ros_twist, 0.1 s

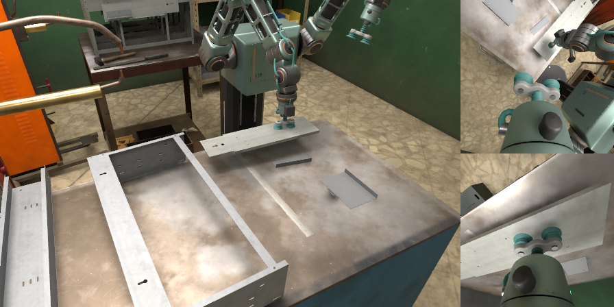R 497 -158 864, 15 -4 -99, 22 98 -1, 0. L 545 53 1161, -1 -37 -93, -89 -42 18, 40. Camera 1335 -775 1492, -73 35 -58, 43 90 0

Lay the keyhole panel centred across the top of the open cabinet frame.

right_twist: {linear: {x: 0.014, y: -0.011, z: 0.049}, angular: {x: -0.03, y: -0.02, z: 0.00}}
right_gripper: {position: 0.000}
left_twist: {linear: {x: 0.000, y: 0.000, z: 0.000}, angular: {x: 0.00, y: 0.00, z: 0.00}}
left_gripper: {position: 0.040}
